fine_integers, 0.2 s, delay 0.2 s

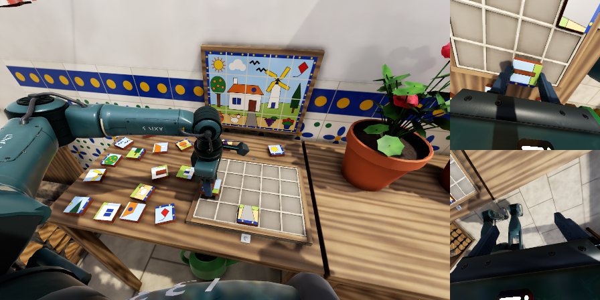R 303 -286 1081, 0 0 -100, 0 -100 0, 110. L 421 200 853, 0 1 -100, -98 -20 0, 51. Base. Head 22 41. Camera 107 31 1297, 70 28 -66, 37 -93 0
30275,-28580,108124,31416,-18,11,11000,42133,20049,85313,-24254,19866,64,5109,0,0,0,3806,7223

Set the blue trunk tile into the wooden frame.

30270,-28589,108124,31419,-19,9,11000,42081,20094,84963,-24258,19897,-13,4319,-13,13,-1,3801,7221
